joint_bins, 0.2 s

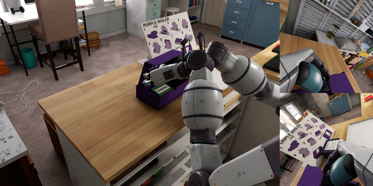R joints 35 23 -29 122 -15 -94 132, 712 -174 156, 81 30 -51, 20 -95 -24, 0, tips 21 47 153, 30 66 154, 6 68 155. L joints 36 5 -36 116 -34 -99 131, 707 36 157, 83 -24 -50, -14 -96 23, 0, tips 21 -48 153, 29 -67 154, 5 -69 155. Torso joints 531. Base. Camera 105 647 652, 61 -56 -57, -68 -74 0

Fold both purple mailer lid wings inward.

111 132 124 129 102 157 150 0 128 128 128 128 128 128 128 128 128 115 135 119 128 106 151 153 0 128 128 128 128 128 128 128 128 128 128 128 128 128
